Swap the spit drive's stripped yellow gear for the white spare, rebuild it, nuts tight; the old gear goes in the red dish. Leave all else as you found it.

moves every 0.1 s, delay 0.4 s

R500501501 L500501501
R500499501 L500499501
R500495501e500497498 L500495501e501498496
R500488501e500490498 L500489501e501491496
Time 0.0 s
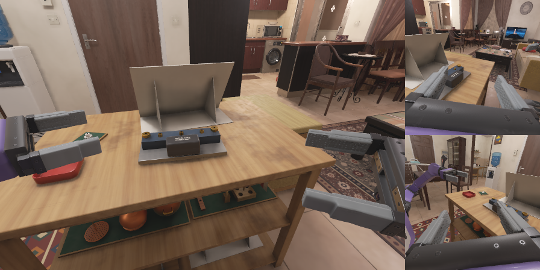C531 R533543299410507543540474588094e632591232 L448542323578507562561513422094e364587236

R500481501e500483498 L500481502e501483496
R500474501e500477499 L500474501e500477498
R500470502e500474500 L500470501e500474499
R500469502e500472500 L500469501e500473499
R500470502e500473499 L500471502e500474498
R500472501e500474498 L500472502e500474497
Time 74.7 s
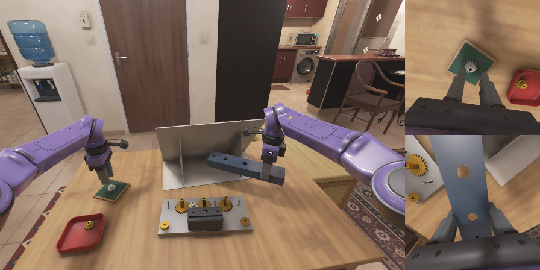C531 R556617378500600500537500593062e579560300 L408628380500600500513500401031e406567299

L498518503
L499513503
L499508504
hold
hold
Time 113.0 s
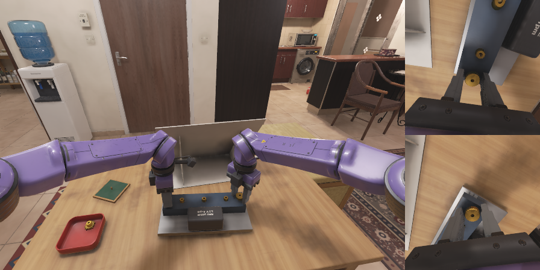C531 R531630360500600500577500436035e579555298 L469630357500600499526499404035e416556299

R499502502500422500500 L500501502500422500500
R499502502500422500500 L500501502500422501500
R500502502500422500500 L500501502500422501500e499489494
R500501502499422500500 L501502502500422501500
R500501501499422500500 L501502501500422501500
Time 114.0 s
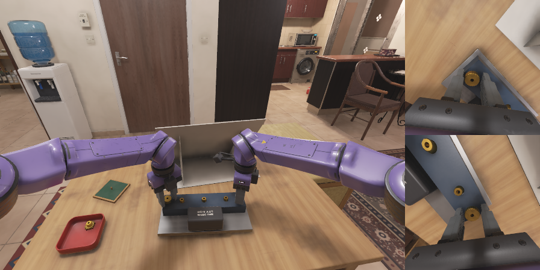C531 R531630360500600500518500598035e581557298 L469630357500600499572500570035e417554299

R500501502500422500500 L500502501500422501500
R500502502500422500500 L500502501500422501500
R500502502499425500500 L500501502500426500500
R500502502499445500500 L500502502500445500500
R500501502500467500500
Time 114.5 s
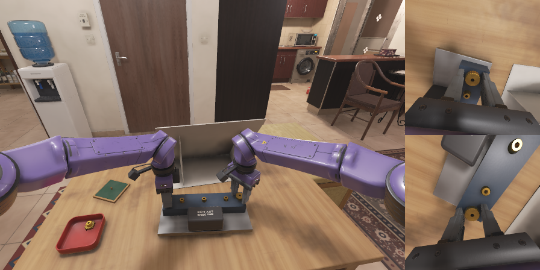C531 R531630360500600500424500565035e582558299 L469630357500600499476501597035e418552298

R500501501500486500500
R500501501500495500465 L500501502500495500465
hold
hold
R500502502
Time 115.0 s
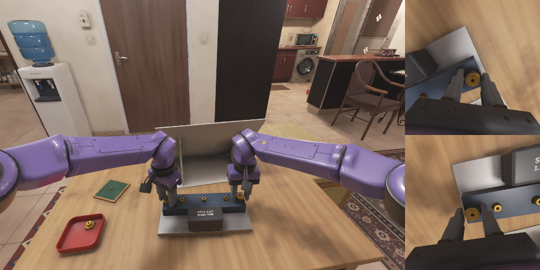C531 R531631360500600500400500493035e582559299 L469630357500600499415500553035e420550298

R500502502500504500500 L501501501499504500500
R500502502500523500500 L501501501499523500500
R500502502500546500500e503491495 L501501501500546500500
R500502502500564500500 L501501501500564499500
R500502502500573500500 L501501501500573499500
R500502502500576500500 L501501501500577499500
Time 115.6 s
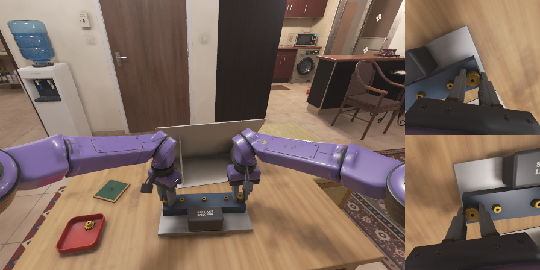C531 R531630360500600500400500491027e582559299 L469630357500600499414500551027e420550298

R500502502500578500500 L501501501499578499500
R500502502500578500500 L501501502499579499500e492497496
R500502502500578500500 L501501502499578499500
R500502502500578500500 L501501502499578499500
R500502502500578500500 L501501502499578499500
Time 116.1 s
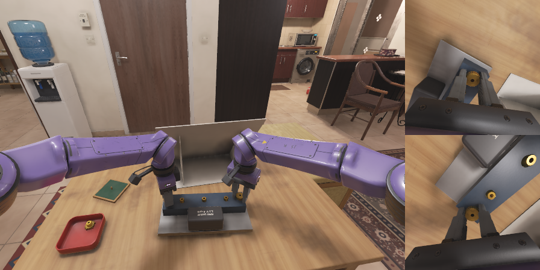C531 R531630360500600500422500562027e582558298 L469630357500600499473500596027e418552298

R500502502500578500500 L501501502499578499500
R500502502500578500500 L501501502500578499500
R500502502500578500500e502490495 L501501502500578499500
R500502502500578500500 L501501502500578499500
R500502502500578500500 L501501502500578499500
